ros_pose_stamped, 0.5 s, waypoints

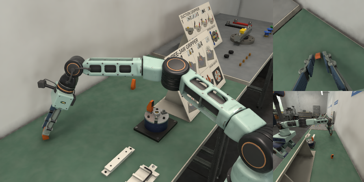R 750 211 904, 27 42 -87, 84 -55 0, 30. Base. Camera -5 614 1573, 51 -67 -54, -79 -61 0
pose: {position: {x: 0.7496, y: 0.2110, z: 0.9036}, orientation: {x: -0.849, y: -0.460, z: -0.228, w: 0.124}}
gripper: {position: 0.0299}
base: {forward: 0.0000, left: 0.0000, turn_left: 0.000}

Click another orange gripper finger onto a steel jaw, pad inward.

pose: {position: {x: 0.7519, y: 0.2156, z: 0.8953}, orientation: {x: -0.849, y: -0.460, z: -0.229, w: 0.124}}
gripper: {position: 0.0000}
base: {forward: 0.0000, left: -0.0001, turn_left: 0.000}
